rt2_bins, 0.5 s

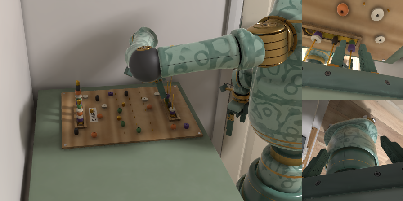R 228 -61 715, 0 0 -100, 0 -100 0, 110. L 429 172 894, -23 -25 -94, 73 -68 0, 28. Base. Camera -252 1215 1583, 49 -71 -50, -81 -59 3

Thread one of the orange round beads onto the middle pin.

0 128 128 128 128 128 128 0 138 174 125 128 128 128 190 128 128 128
